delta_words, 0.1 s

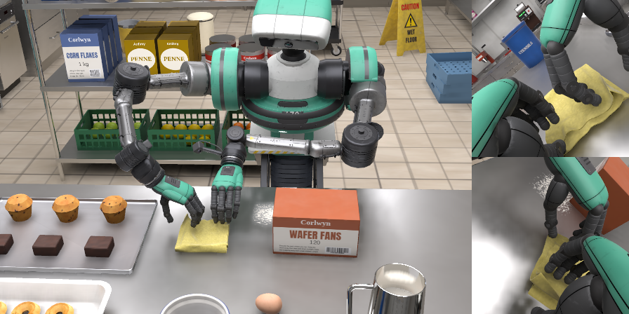R -169 840 1210, -1 100 1, 100 1 1, 45, tips 15 17 124, 21 77 125, 4 77 125, -13 77 122, -27 79 109. L -72 844 1215, -8 92 -39, 17 40 90, 20, tips 15 -29 124, 21 -64 125, 4 -65 126, -13 -64 122, -27 -67 109. Camera 872, -2 48 88, 100 4 0

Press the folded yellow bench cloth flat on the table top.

R right 0 open 1t500500500i500500500m500500500r500500500l500500500 L down 2t500500500m500500500l499500500
